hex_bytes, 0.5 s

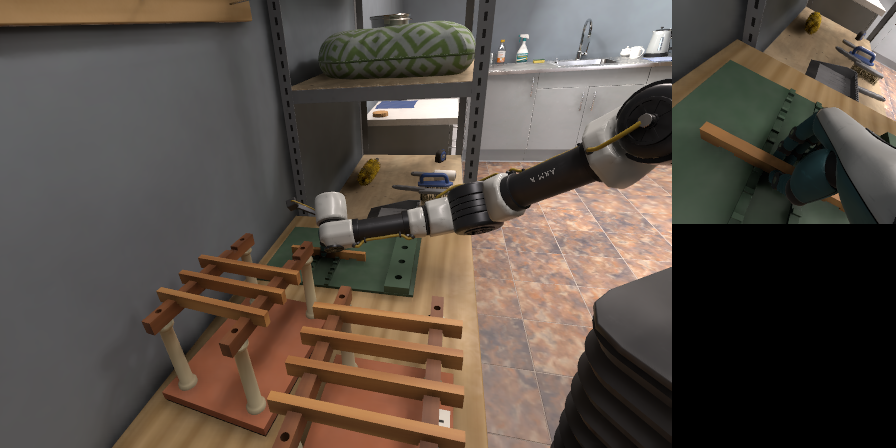R -77 549 869, -25 97 8, 27 -1 96, 8, tips 15 33 124, 21 56 125, 4 56 125, -13 55 122, -27 55 109. Base. Camera 583, -4 47 88, 100 9 0

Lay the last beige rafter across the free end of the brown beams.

88F7FF61B800800800FFF800800800800800800800800800800800800800800800800800800
